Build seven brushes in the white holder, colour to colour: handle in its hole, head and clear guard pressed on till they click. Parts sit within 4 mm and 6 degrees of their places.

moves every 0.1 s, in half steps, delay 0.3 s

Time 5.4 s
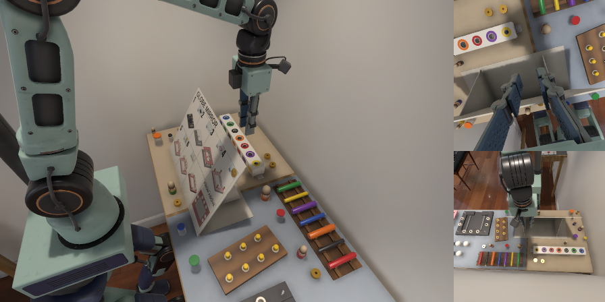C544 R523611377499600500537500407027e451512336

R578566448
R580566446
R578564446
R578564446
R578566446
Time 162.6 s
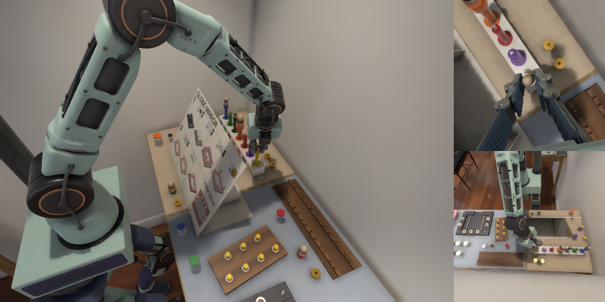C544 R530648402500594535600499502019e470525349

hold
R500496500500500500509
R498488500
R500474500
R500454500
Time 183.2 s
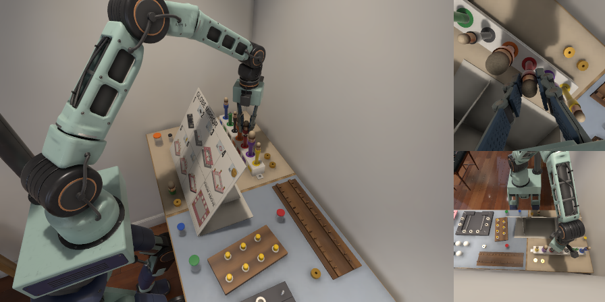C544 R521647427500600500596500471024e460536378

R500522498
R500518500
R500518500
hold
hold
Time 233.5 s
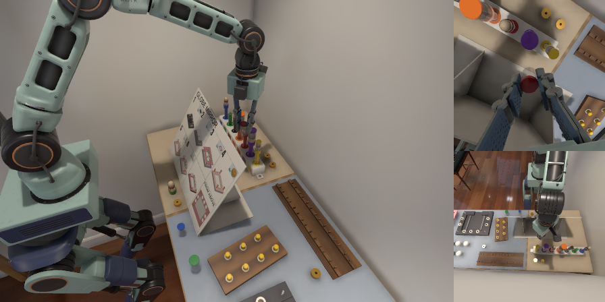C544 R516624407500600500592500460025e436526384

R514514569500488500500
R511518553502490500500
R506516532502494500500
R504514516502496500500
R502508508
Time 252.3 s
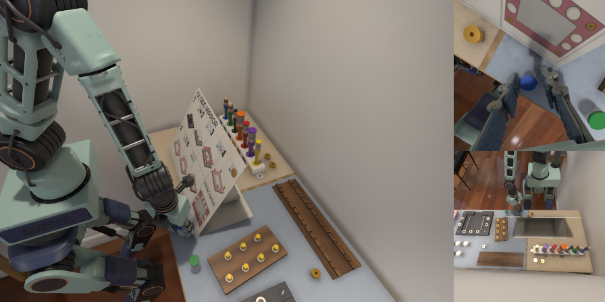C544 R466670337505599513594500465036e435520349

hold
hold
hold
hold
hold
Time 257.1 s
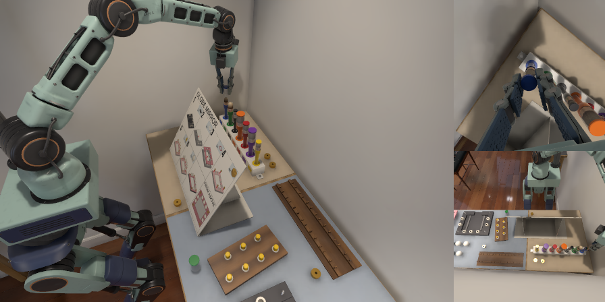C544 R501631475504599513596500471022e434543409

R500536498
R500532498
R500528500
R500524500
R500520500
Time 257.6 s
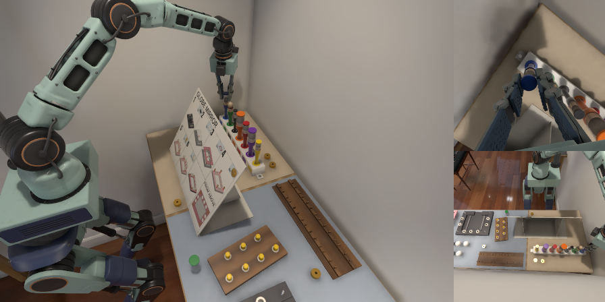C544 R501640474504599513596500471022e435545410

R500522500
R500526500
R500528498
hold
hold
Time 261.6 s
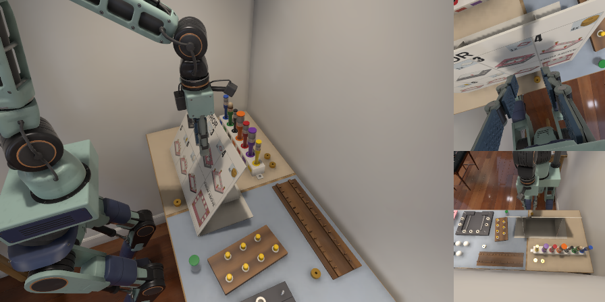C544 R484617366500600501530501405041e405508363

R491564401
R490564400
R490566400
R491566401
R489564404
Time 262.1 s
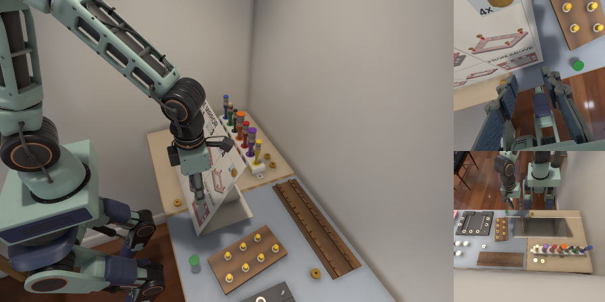C544 R481635339500600501530501405041e416511363

R490564416
R493560436
R496548460
R499530480
R499514494
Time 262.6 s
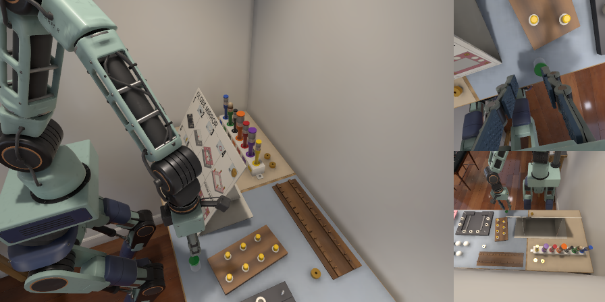C544 R479653315499600501530501405041e434519355

hold
hold
hold
R500508500
R500518500
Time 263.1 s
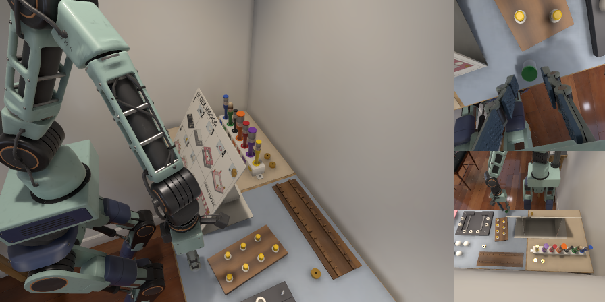C544 R479658312500600500530500405041e437521353

R500532500
R500540500498502500500
R500538500
R500530500
R500520498
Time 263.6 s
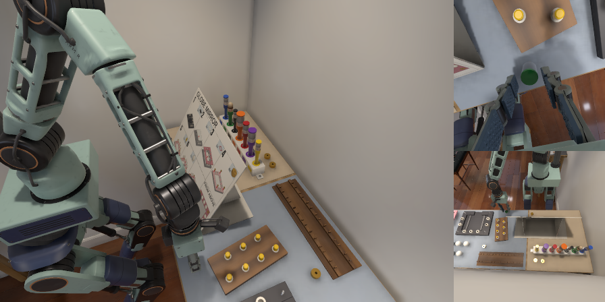C544 R479664312500600500530500405041e442524351

R500510500
hold
hold
R500500500500500500475
hold
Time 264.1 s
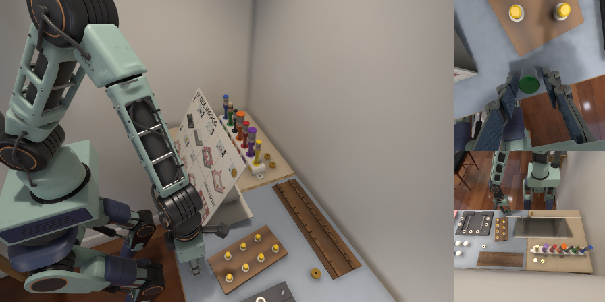C544 R479669312500600499530500405041e445527350

hold
hold
hold
hold
hold
hold
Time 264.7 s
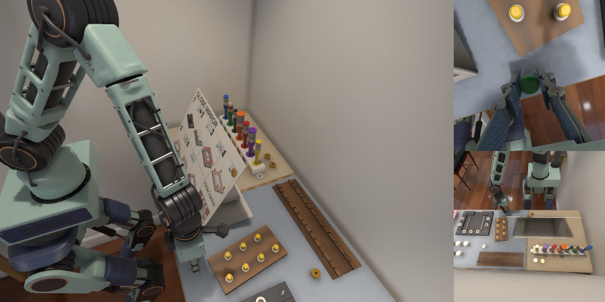C544 R479669312500600499530500405028e445527350

R501490504
R500476510500498500500
R503458528500496500500
R505442548500496500500e457468545
R508430568500494500500e445464554
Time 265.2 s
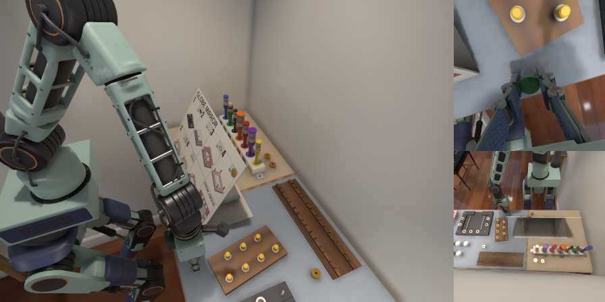C544 R479665314500600500531500405027e443525351

R511426582500492500500
R511424588500492502500
R509424590502492501500
R511424590502492500500
R511424590500492500500
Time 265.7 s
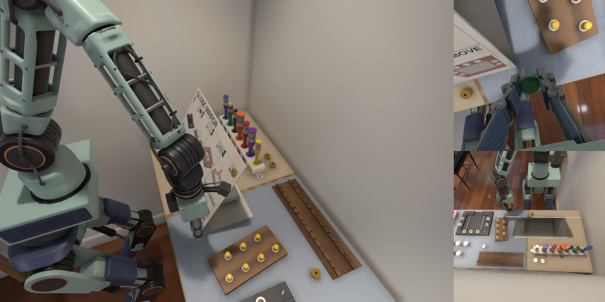C544 R481648332500600499536499407027e426515363

R511424590500492502500
R511424588502492501500
R513424587502492501500
R513424589502492501500
R514424591500492500500
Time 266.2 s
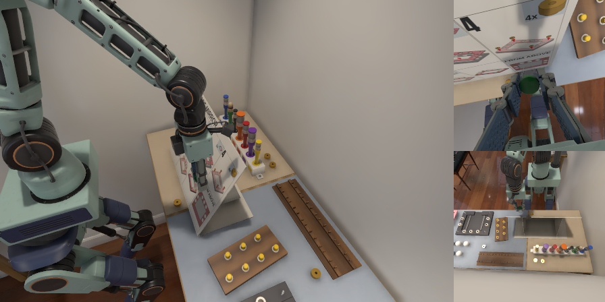C544 R483626357500600499543499410027e409509364

R511424590500492500500
R511424590502492501500
R513428587502490501500
R516438585500486500500
R518448584500482500500
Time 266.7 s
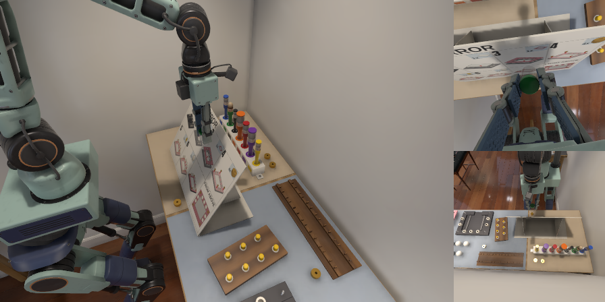C544 R486605382500600500550499413027e404508365

R523468579502476500500
R528484575502468500500
R530494573502464500500
R532500573500464500500
R530512575500468500500e537528551
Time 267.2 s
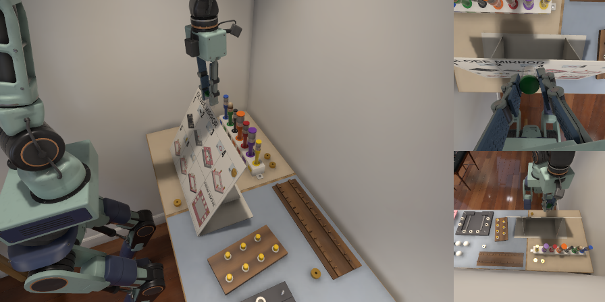C544 R492592406500600500569499428027e409510374

R528528582502472500500e535532553
R523546587502476500500
R522558591501478498500
R522566593501480498500
R521566594502482500500
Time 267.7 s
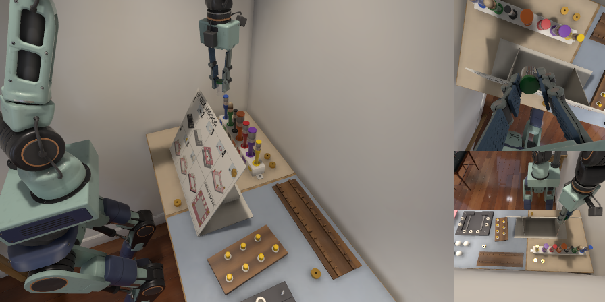C544 R498598426500600500585500448027e420519388

R521568594502482500500
R520568592501482498500
R518564582501484498500
R516558568502488500500
R511544545502492500500
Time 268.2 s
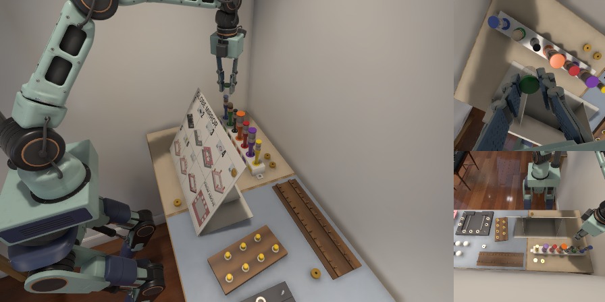C544 R503616452500600499593500464027e431535404

R508530523501496498500
R502512510501498498500
hold
hold
hold
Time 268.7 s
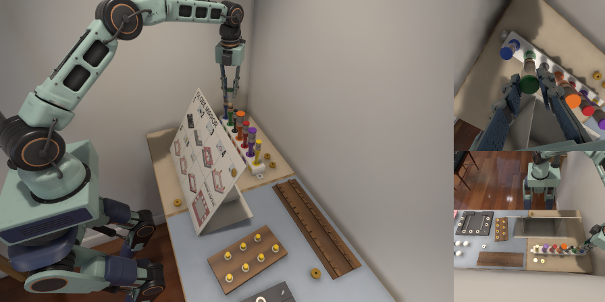C544 R506627463501600500596499471027e436546410

hold
R501508498
R501516498
R501530498
R502540500
R502542500
R502536500
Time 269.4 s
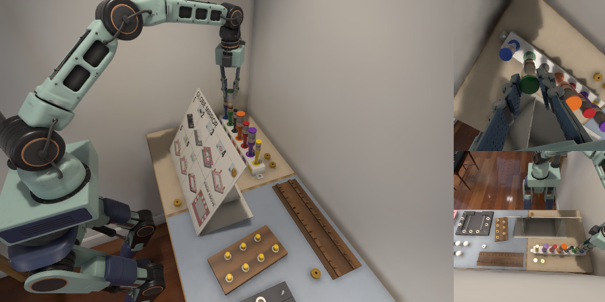C544 R506629463501600500596499471027e436546410

R500532498
R500528500
R500524500
R500522500
R500528500
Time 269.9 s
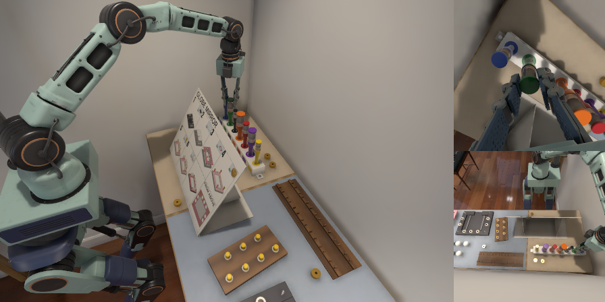C544 R506640463501600500596499471027e437549412

R500530500
hold
hold
R498534499
R498538499
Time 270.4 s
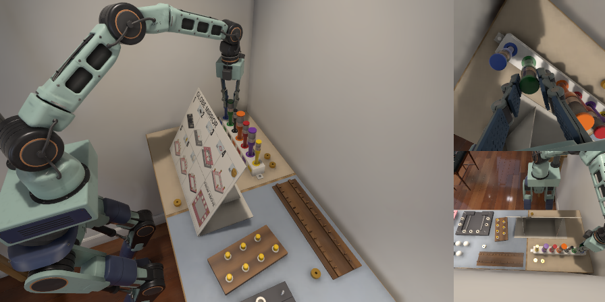C544 R506640463502600501596499471027e437549412

hold
R500536498
hold
hold
R500516498
R500504498499500502512
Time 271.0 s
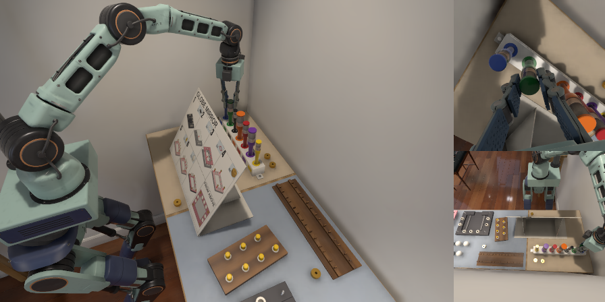C544 R506641463501600501596499471027e437549412

R500500498
hold
hold
R500498500
R500490500e493500506
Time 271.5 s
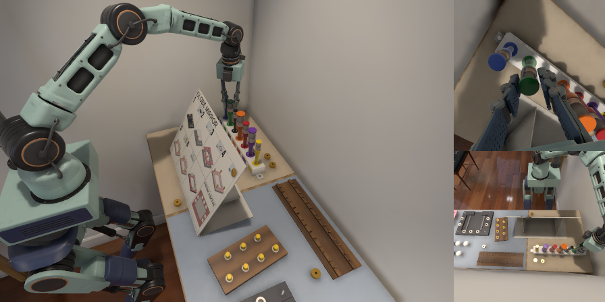C544 R506641463500600501596500471039e438549411

R500476500e493496504
R500454500
R502434500
R500422500
R500416498498500500530
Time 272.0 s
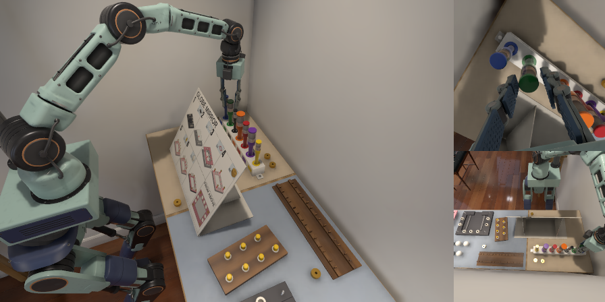C544 R506638463500600500596500471039e436548411

R503426489
R510440475500500500500
R519464450
R524488430
R530506421500500502500
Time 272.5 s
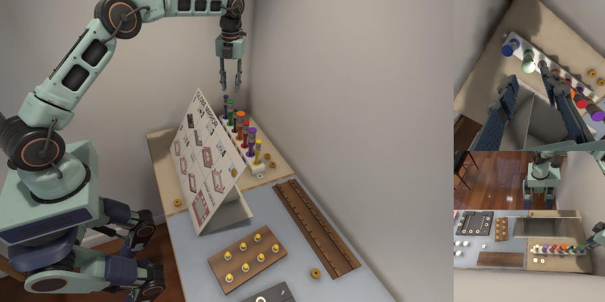C544 R507617461501600500596499471039e436543408

R529514425
R521514441
R512508464
R504506485
hold
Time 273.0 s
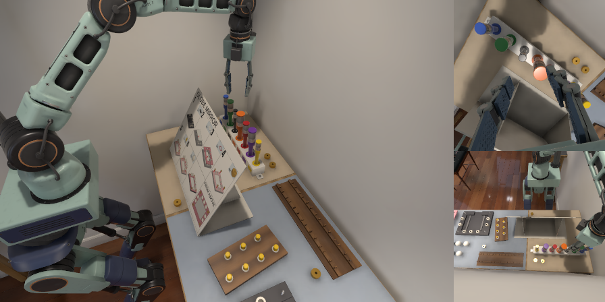C544 R514616442500600501596501471069e438537399

hold
hold
hold
hold
hold
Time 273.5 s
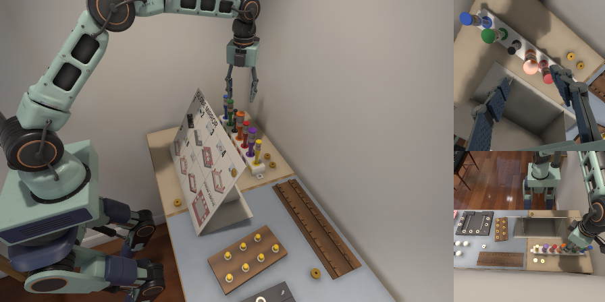C544 R515616439500600501596500471069e438536398

hold
hold
hold
hold
hold
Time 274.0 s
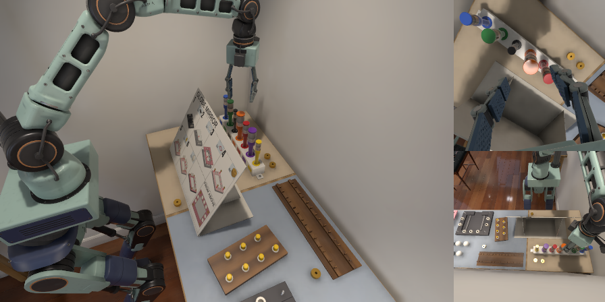C544 R515616439500600500596500471069e438536398

hold
hold
hold
hold
hold
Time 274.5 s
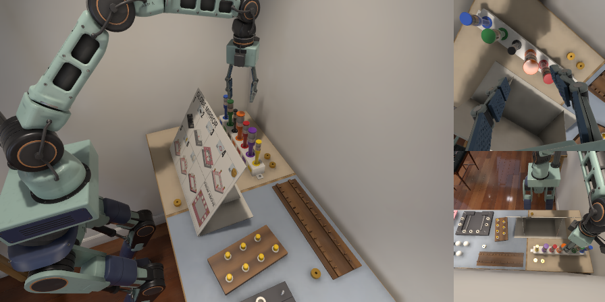C544 R515616439500600500596500471069e438536398

done
